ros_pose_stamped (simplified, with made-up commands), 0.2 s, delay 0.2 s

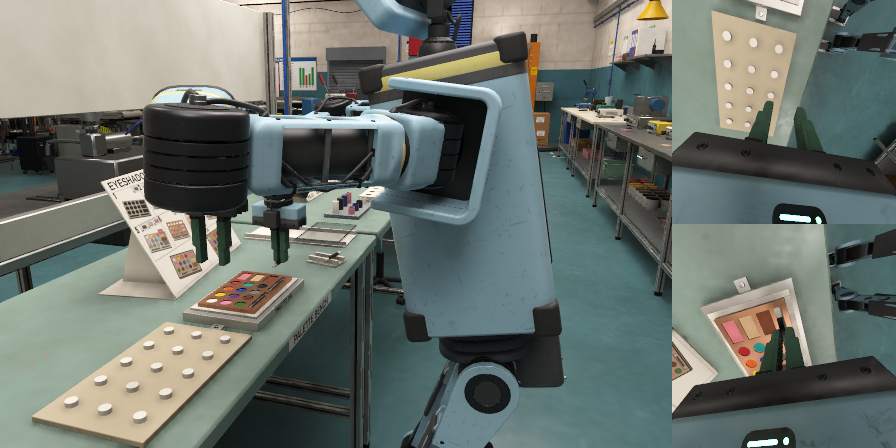R 372 -47 93, 0 -1 -100, -100 5 0, 6. L 343 276 201, 0 0 -100, -100 0 0, 30. Base. Camera -92 965 467, 30 -92 -26, -95 -31 0
right_pose: {position: {x: 0.3722, y: -0.0467, z: 0.0934}, orientation: {x: 0.690, y: -0.724, z: 0.004, w: 0.005}}
right_gripper: {position: 0.0062}
left_pose: {position: {x: 0.3431, y: 0.2765, z: 0.2008}, orientation: {x: -0.708, y: 0.707, z: -0.001, w: 0.001}}
left_gripper: {position: 0.0304}
base: {forward: 0.0000, left: 0.0000, turn_left: 0.000}

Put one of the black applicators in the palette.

right_pose: {position: {x: 0.3742, y: 0.0535, z: 0.0778}, orientation: {x: 0.709, y: -0.705, z: 0.003, w: -0.001}}
right_gripper: {position: 0.0061}
left_pose: {position: {x: 0.3430, y: 0.2764, z: 0.2008}, orientation: {x: -0.708, y: 0.707, z: -0.002, w: 0.000}}
base: {forward: 0.0000, left: 0.0001, turn_left: 0.001}
